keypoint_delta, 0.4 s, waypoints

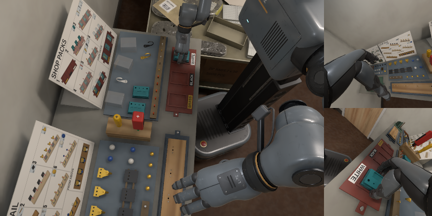R 160 1074 701, -4 100 7, -11 6 -99, 53, tips 17 11 124, 27 80 125, 6 80 124, -14 42 57. L 120 540 43, 0 100 0, 94 0 34, 96, tips 17 13 122, 29 -106 123, 6 -107 125, -18 -107 121. Base. Camera 1097, 5 93 36, 100 -6 0

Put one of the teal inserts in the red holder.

R497503505508506471512497500t502517499i499492499m500492498r500499500 L500500500 B500500500
